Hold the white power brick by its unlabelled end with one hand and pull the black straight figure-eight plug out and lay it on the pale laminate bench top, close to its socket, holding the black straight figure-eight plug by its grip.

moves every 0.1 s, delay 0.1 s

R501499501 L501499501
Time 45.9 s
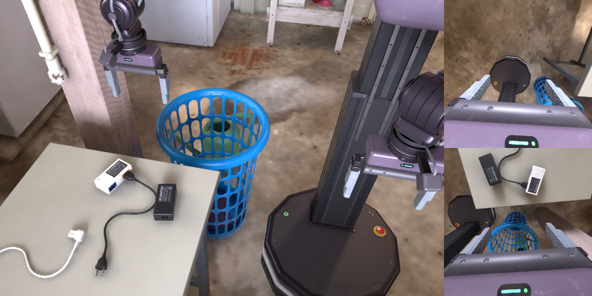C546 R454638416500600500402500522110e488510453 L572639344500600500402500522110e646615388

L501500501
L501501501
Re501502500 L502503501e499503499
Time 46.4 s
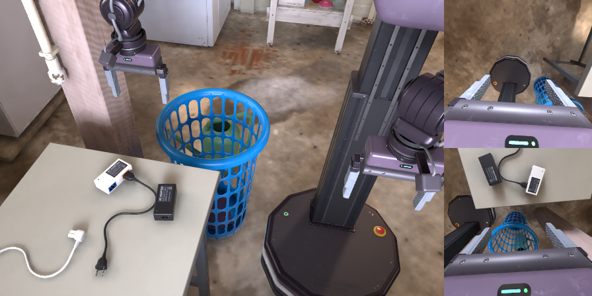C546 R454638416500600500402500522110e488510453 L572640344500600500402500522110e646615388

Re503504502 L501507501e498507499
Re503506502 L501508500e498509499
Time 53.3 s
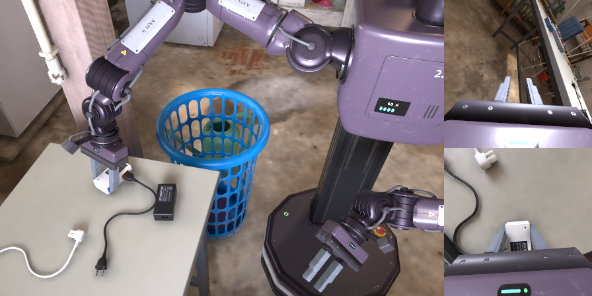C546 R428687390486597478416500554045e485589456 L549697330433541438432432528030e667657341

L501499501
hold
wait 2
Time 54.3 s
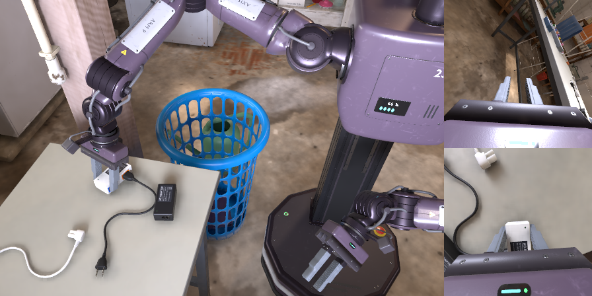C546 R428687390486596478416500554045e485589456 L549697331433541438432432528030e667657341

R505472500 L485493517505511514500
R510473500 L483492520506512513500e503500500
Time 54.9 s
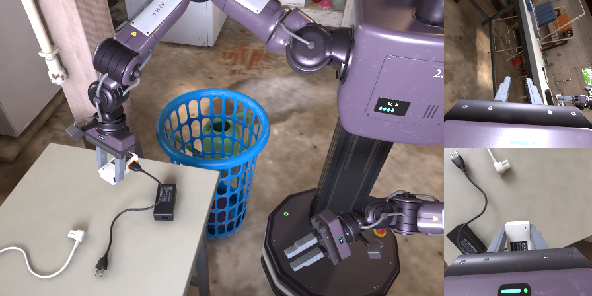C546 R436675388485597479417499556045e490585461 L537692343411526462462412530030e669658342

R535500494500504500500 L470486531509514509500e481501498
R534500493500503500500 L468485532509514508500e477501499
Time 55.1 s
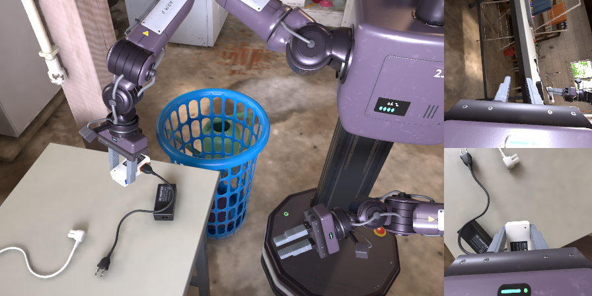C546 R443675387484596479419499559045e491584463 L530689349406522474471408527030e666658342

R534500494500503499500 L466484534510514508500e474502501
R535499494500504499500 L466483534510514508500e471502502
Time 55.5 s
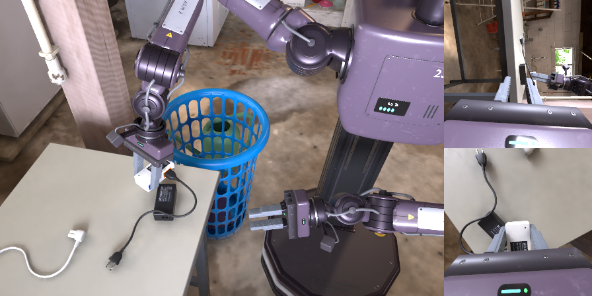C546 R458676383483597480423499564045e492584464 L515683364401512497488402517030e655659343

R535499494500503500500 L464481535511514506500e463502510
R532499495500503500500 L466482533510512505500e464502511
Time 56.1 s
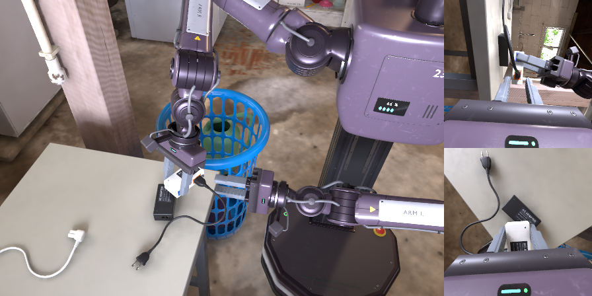C546 R474676380482596481426499568045e491586463 L497674381402500522500400500030e638660348

hold
hold
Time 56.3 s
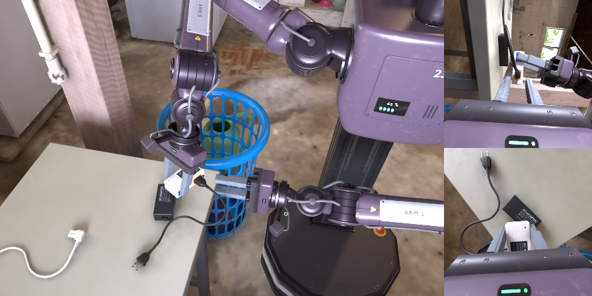C546 R474676380482596481426499568045e491586463 L498674381402500522500400500030e638660348

R502498501
R502498502
hold
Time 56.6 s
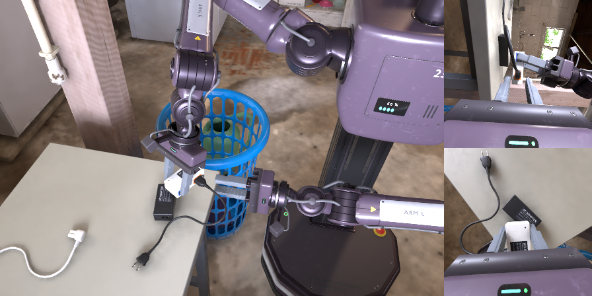C546 R474676380482596481426499568045e491586463 L497674381402500522500400500030e638660348

hold
hold
L484499503500500501500
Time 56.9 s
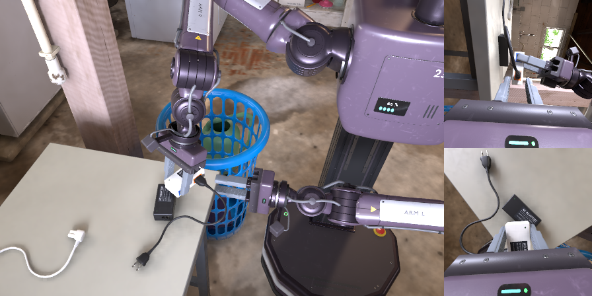C546 R474676380482596481426499568045e491585463 L498674381402500522500400500030e638660348

L469500506501501501500
L474500506
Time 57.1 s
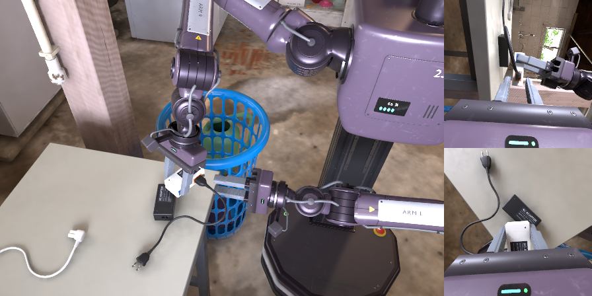C546 R474675380482596481426499568045e491585463 L495674381402499522501400500030e635660349

L487499503e485496505
hold
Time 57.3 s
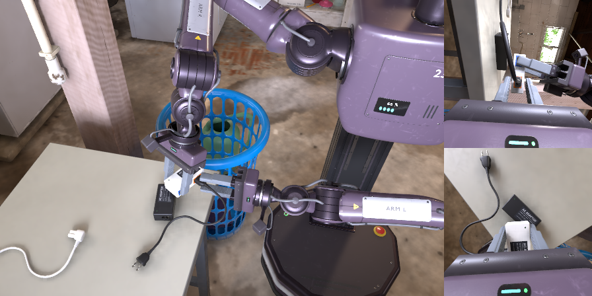C546 R474676380482596481426499568045e491585463 L488675383403499523501400499030e629660352

L501499500
hold
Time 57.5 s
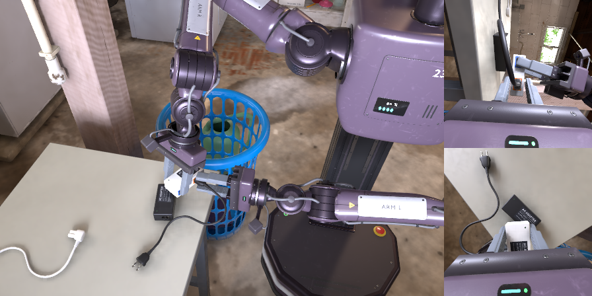C546 R474676380482596481426499568045e491585463 L487674383403499523501400499030e628660352

L501499501499500500470
hold
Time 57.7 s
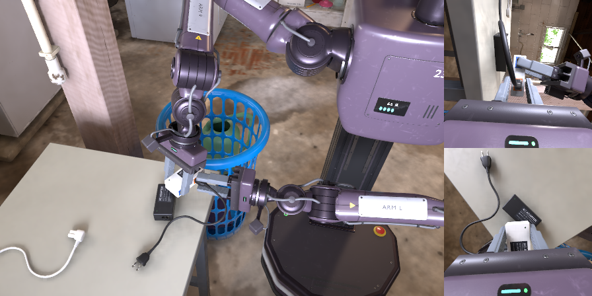C546 R474675380482596481426499568045e491585463 L487675383403499523501400499030e628660352

L501499501
hold
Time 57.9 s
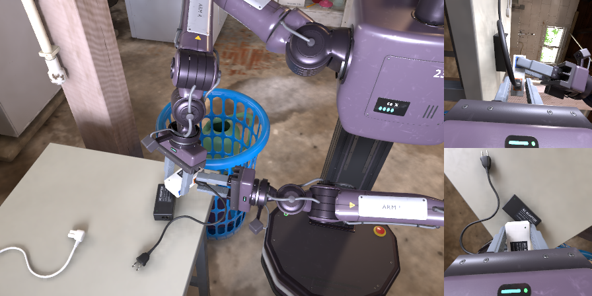C546 R474676380482596481426499568045e491585463 L487674383403499523501400500030e628660352

hold
hold
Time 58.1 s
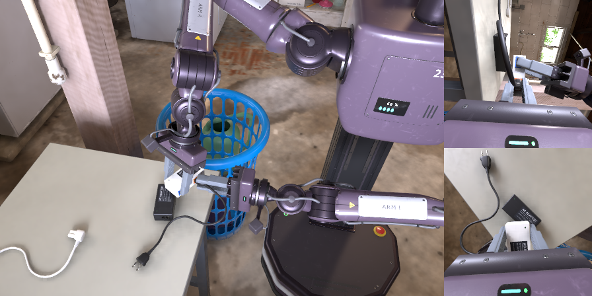C546 R474676380482596481426499568045e491585463 L487674383403499523501400500014e628660352

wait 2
R501498501 L503499500
R500498502 L506499499500501500500
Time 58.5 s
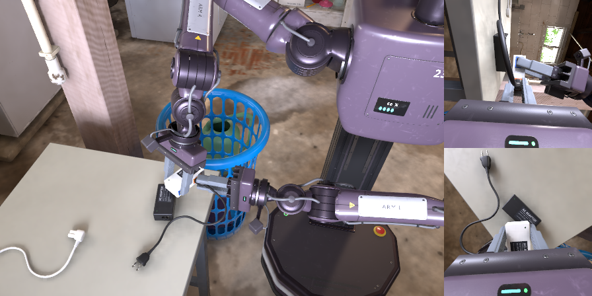C546 R474676380482596481426499568045e491585463 L487675383403499523501400500013e628660352

R499498502 L507499498499501499500
R497498503500500500500 L507499497499501499500
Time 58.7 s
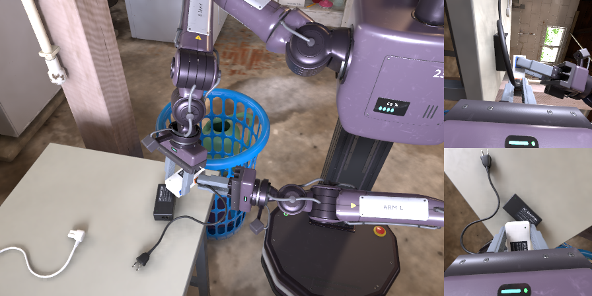C546 R475676380483597481427500568045e491585463 L487674383403500523500400500013e628659352

L508499495
L509500494
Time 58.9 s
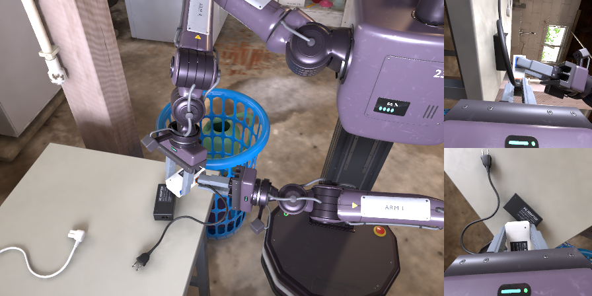C546 R475675380484597480427502568045e491585464 L488674383403501524499400501013e629659351

L511500493
L511500492
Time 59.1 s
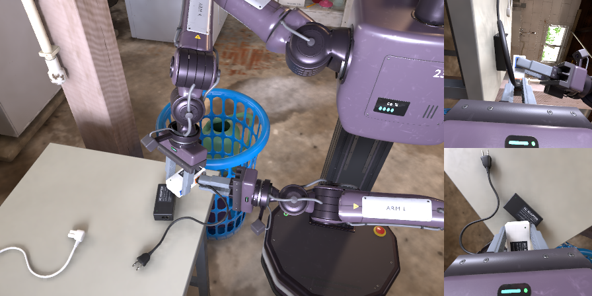C546 R475676380484597480427502568045e491585464 L488674382403501524499400501013e629659351

R496498503 L509500495
hold
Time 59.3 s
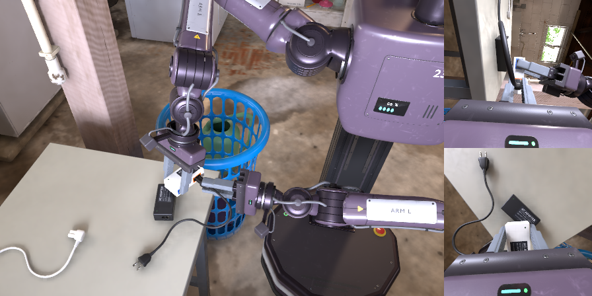C546 R474675380483597481426500568045e491585464 L490675380403501524499400501013e631659350

hold
hold
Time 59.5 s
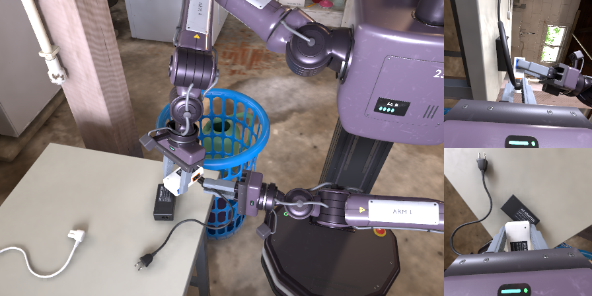C546 R474675381483597481426500568045e491585464 L491674380403501524500400501013e632659349

R481499508
R462499514
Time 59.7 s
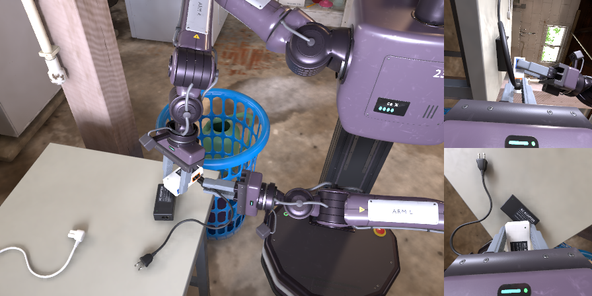C546 R473675381483597481426500568045e491585464 L491674380403501524500400501013e632659349

R454499514500497500500
R453499511500493501500
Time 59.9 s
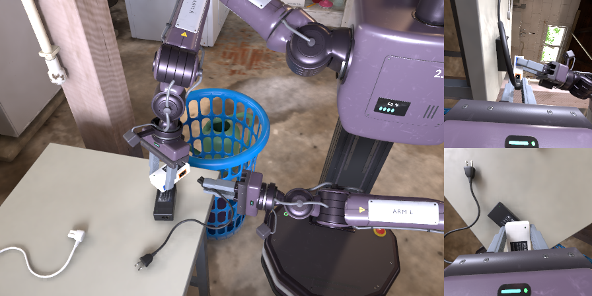C546 R463676384483597481426500567045e493584465 L491674380403501524499400501013e632659349

R453498509500492501500
R454499508500493501500
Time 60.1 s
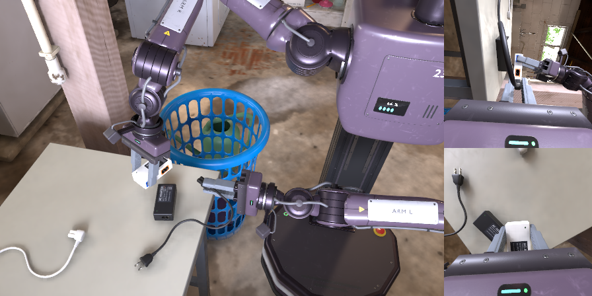C546 R452676387484597480422500562045e493583465 L491674380403501524499400501013e632659349

R455502507500493501500
R457506507500493500500
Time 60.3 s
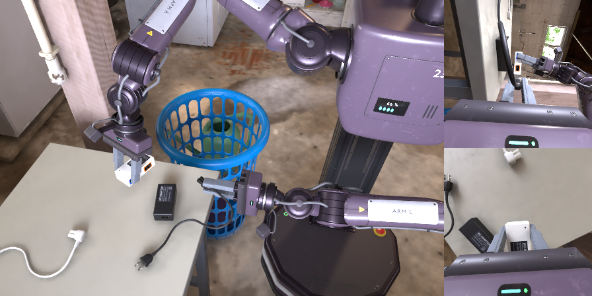C546 R441676388485597479419500558045e492584463 L491674380403501524499400501013e632659349

R468517506501495500500
R480526505
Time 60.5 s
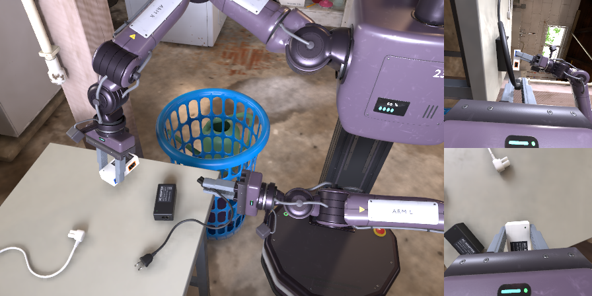C546 R432678390486597478416500554045e489585460 L491674380403501524499400501013e632659349

R492521503500500501500
R499510501
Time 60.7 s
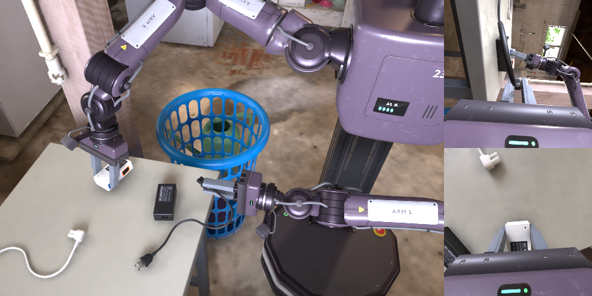C546 R428685391487597479415500553045e486588457 L491675380403501524499400501013e632659349

R502503501
hold
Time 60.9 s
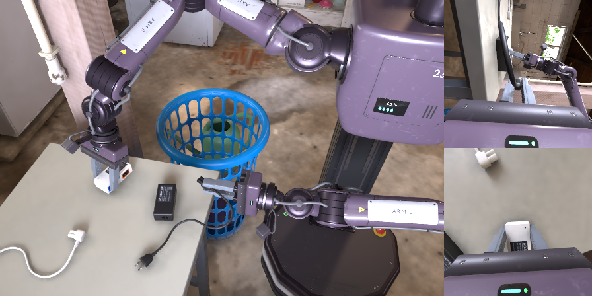C546 R428687391486597478415499553045e486589457 L491674380403501524500400501013e632659349

hold
hold
R501499501500500500517
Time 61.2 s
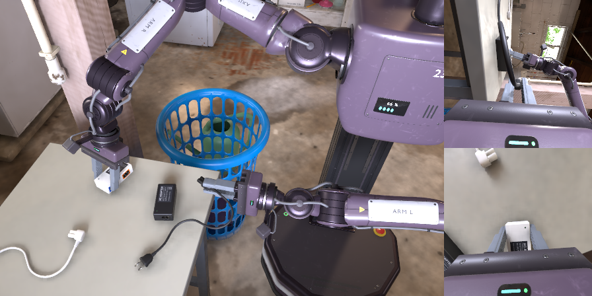C546 R428687391486597478415500553045e486589457 L491674380403501524500400501013e632659349

hold
hold
hold
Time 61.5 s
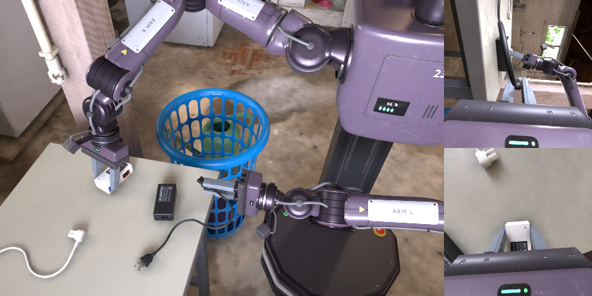C546 R428687391486597478415500553045e486589457 L491674380403501524500400501013e632659349

hold
hold
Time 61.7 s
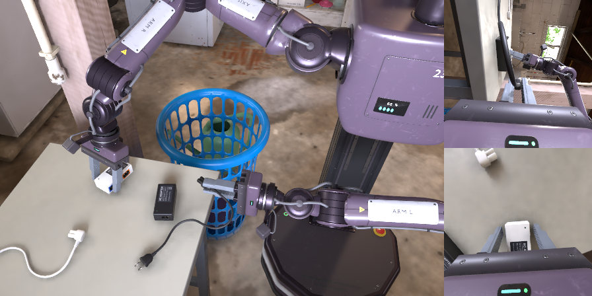C546 R428687391486597478415500553062e486589457 L491674380403501524499400501013e632659349

R502495500
R503477500
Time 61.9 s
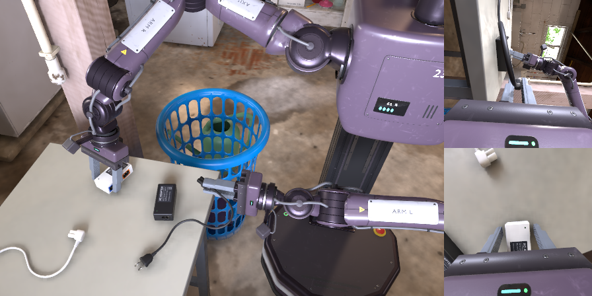C546 R428687391486597478415500553062e486589457 L491674380403501524499400501013e632659349

R506460500500499500472
R514465500501493500500
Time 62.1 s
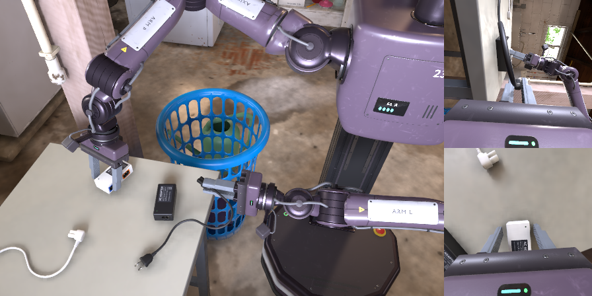C546 R428683391486597478415500553062e487588457 L491675380403501524499400501013e632659349

R521480499501486500500
R525489498501483500500
